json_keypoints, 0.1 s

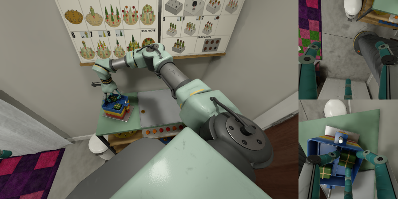R 616 -155 124, 9 -1 -100, 36 -93 4, 50, tips 0 -33 146, 28 16 146, -29 17 146. L 369 289 336, 0 0 -100, 19 -98 0, 142, tips 0 82 147, 71 -41 147, -71 -41 147. Base. Head -39 48. Camera 87 -49 633, 52 -42 -74, -63 -78 0
{"right": {"points": [604.5, -154.0, 243.2, 603.1, -122.5, 122.3, 628.0, -187.4, 125.1], "thumb": [0.0, -32.6, 146.0], "index": [27.6, 16.1, 145.8], "middle": [-29.2, 17.0, 146.0]}, "left": {"points": [369.2, 289.1, 455.9, 384.3, 209.1, 336.2, 353.8, 368.3, 335.7], "thumb": [0.0, 82.0, 146.6], "index": [71.1, -41.0, 146.5], "middle": [-71.1, -41.0, 146.5]}, "base": [0.0, 0.0, 0.000], "head": [-0.684, 0.837]}

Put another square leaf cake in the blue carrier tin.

{"right": {"points": [604.5, -153.7, 262.7, 602.9, -122.0, 141.8, 628.1, -187.3, 144.6], "thumb": [0.0, -32.2, 146.0], "index": [29.0, 16.2, 146.1], "middle": [-28.9, 16.9, 145.9]}, "left": {"points": [369.7, 289.1, 455.7, 384.7, 209.1, 336.0, 354.2, 368.3, 335.5]}, "base": [-0.1, 0.1, 0.000]}
